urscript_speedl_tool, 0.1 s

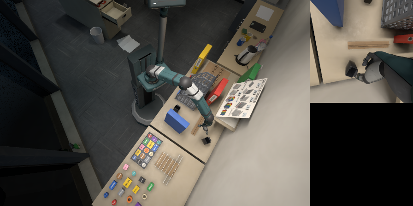R 512 1298 218, 27 59 -76, 8 77 63, 17, tips 16 43 124, 23 74 98, 4 76 104. Base. Camera 2286, 3 93 36, 100 -3 0

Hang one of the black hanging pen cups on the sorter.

speedl(in_tool([-0.048, 0.049, 0.216, -0.06, -0.49, -0.74]), a=5)
rq_move(209)
set_thumb([0.000, 0.000, 0.000])
set_index([0.000, 0.000, 0.000])
set_middle([0.000, 0.000, 0.000])
set_base([0.000, 0.000, 0.00])
